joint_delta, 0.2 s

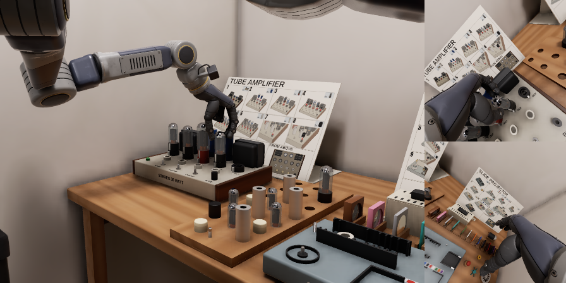R joints 64 78 -51 106 67 -98 27, 481 -313 332, 0 0 -100, 100 0 0, 96, tips 15 -12 123, 21 106 124, 4 106 125, -13 107 122, -28 104 102. L joints 57 66 -74 76 60 -61 2, 608 332 136, 1 1 -100, -98 19 -1, 35, tips 14 -21 124, 24 -71 125, 6 -70 125, -10 -42 59, -22 -40 54. Torso joints 619. Base. Camera -147 -355 342, 71 67 -22, 69 -73 0

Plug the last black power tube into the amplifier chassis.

L500500499500500500500501t500500500i499499500m500499500r500501505l501501504 B500500500
